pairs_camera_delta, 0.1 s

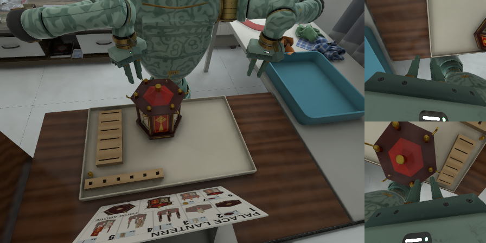R -163 -152 686, 4 67 74, -71 54 -45, 24. L 273 -183 747, -7 59 80, -99 -16 4, 27. Base. Camera 721, 7 -59 -80

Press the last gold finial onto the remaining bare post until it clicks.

R: position x=-31 y=+56 z=-10 rotation rx=+0.4 ry=+3.3 rz=+6.3 | L: position x=+0 y=+0 z=+0 | base forward=+0 left=+0 turn_left=+0.0
